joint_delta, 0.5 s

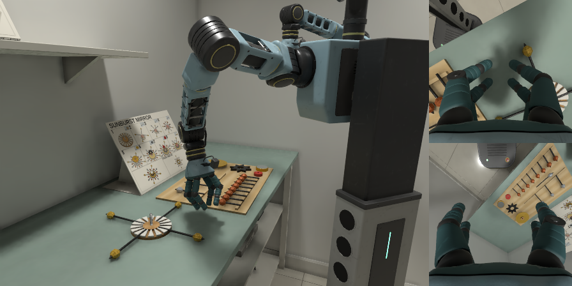R joints 113 10 -77 99 116 -102 5, 322 39 443, 0 0 -100, 0 100 0, 112, tips 19 -66 131, 19 66 131, -19 66 131, -19 -66 131. L joints 62 121 -115 125 -99 60 112, 85 456 77, -32 -11 -94, -33 94 0, 26, tips 19 21 131, 19 -21 131, -19 -22 131, -19 21 131. Torso joints 764. Base. Camera -693 732 464, 91 -35 -24, -36 -93 1

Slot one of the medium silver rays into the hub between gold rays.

R500501501502501500501500m500500500r500500500 L530198601540346644392501t500500500i500500500m500500500r500500500 B500500500
